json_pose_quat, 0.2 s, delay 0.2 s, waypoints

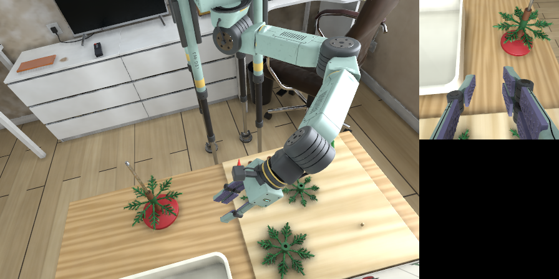R 775 -207 156, -9 -71 -70, -99 13 0, 40. Camera 1044 -230 718, -66 5 -75, 25 96 -15
{"arm": {"position": [0.775, -0.207, 0.156], "rotation": [0.289, 0.609, -0.693, 0.255], "gripper": 0.040}}

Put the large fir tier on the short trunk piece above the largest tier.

{"arm": {"position": [0.831, -0.124, 0.139], "rotation": [0.257, 0.683, -0.624, 0.281]}}
